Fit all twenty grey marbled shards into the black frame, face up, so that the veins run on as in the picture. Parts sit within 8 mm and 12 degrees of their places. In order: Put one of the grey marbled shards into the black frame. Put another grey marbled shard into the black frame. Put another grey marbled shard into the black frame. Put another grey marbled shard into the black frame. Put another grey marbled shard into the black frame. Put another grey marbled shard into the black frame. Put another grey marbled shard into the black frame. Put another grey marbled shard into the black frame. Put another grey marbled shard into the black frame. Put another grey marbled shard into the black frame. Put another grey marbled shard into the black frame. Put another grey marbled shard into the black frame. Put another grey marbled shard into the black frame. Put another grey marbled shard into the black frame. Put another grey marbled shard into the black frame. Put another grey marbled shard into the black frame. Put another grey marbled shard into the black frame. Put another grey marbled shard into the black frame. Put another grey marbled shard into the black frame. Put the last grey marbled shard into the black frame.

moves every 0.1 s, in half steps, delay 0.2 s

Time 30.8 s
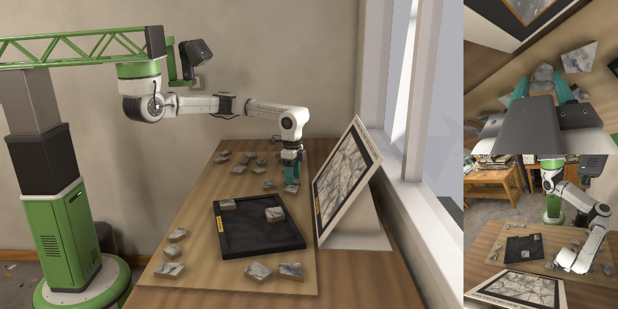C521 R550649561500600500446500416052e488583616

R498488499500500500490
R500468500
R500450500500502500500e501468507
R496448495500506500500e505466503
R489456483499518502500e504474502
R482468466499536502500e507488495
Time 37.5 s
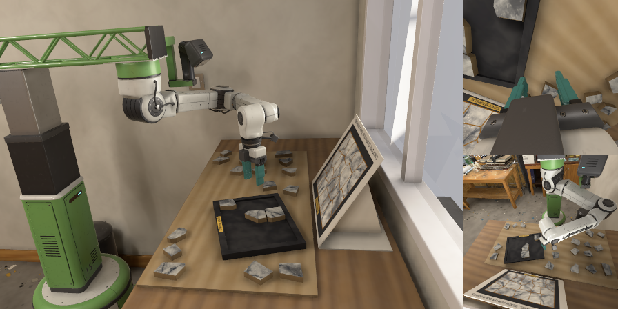C521 R513637547501600500435501576059e478578625

R502498632502452501500
R502500632502454501500e400492545
R502500632500454500500e405490536
R503500630500452500500e414492528
R501500629500452500500e425494520
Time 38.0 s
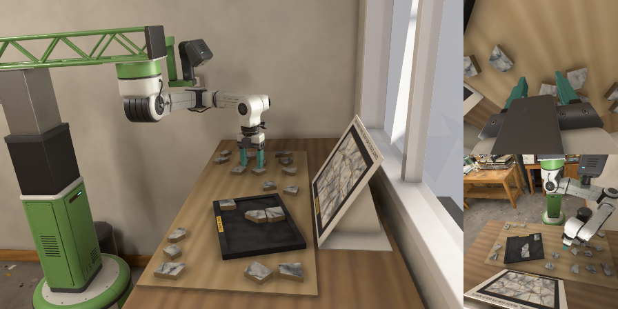C521 R513637581500600500410500543059e451578639

R501502629502454501500
R503504630502454501500
R502510627501454498500
R501512620501456498500e464504504
R501510599500464500500e479498502
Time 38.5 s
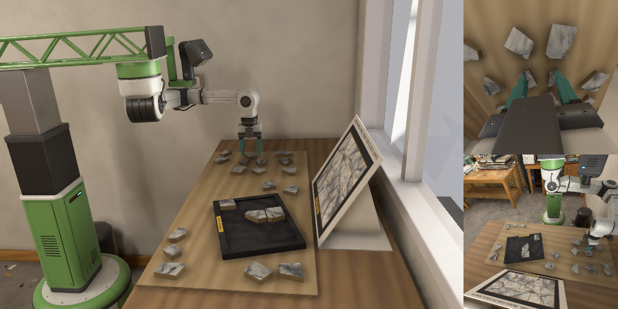C521 R513638615499600500400499501059e434578642

R502506575502472501500
R500502547503482499500
R502500523501490498500
R501498507
hold
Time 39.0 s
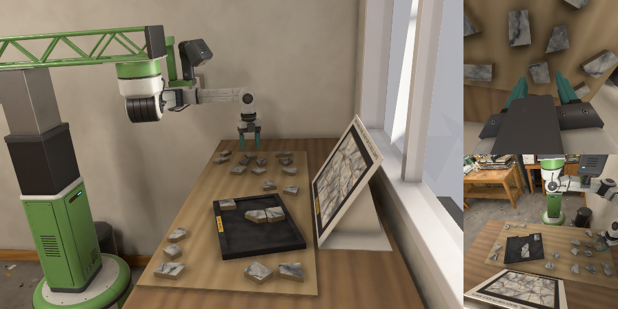C521 R513640635500600500403500475059e431578642

hold
R500500500
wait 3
R501508498
R501518498502500501500
R501530498
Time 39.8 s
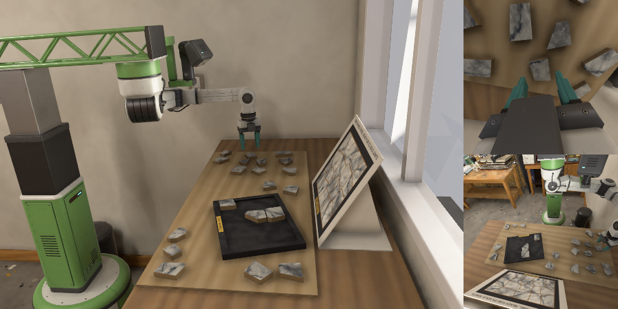C521 R513640636500600500403500475059e431578642

R500534500
R498532499
R498522499
R500514500
hold
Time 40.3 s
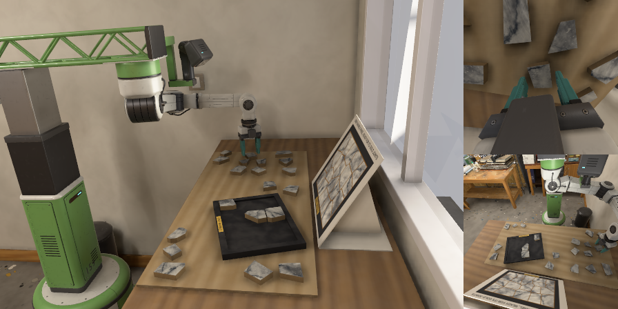C521 R514648635500600500403500475059e432583641

R500502500
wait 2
R500500500500502500460
R500500500500502500460
R500498500500500500460
hold
